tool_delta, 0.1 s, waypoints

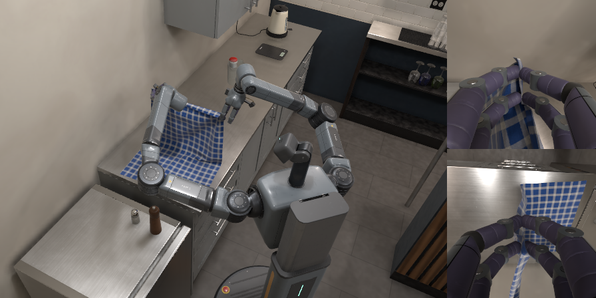R 100 1213 1495, -24 97 4, -36 -5 -93, 0, tips 22 -5 176, 22 7 177, -22 9 177, -22 -9 177. L -252 1214 1666, -42 43 80, 61 -51 60, 0, tips 21 5 174, 22 -9 178, -22 -8 177, -22 10 177. Camera 2449, 5 69 72, 100 -7 0

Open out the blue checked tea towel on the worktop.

R519444550502503500500t500529482i500457472m500456470r500545470 L446513553499493496500t501475485i500545470m500545470r500455471
